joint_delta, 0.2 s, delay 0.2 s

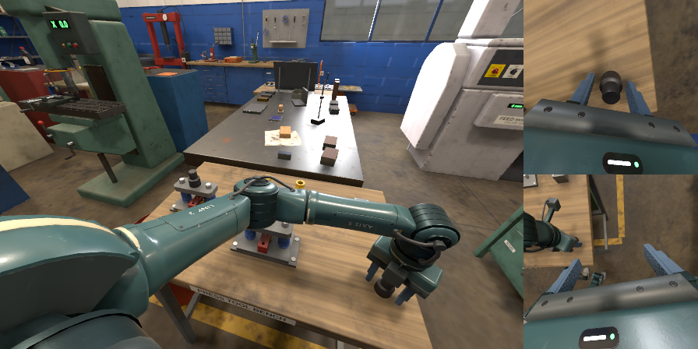R joints 73 72 -47 125 -91 93 28, 418 -280 243, 40 16 -90, 38 -92 0, 110. L joints 72 -2 -83 74 -110 92 56, 440 -88 19, 0 0 -100, -34 -94 0, 56. Torso joints 405. Base. Camera 105 44 490, 71 41 -57, 50 -86 0

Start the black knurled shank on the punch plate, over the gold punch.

L500500500500500500500470 B500500500
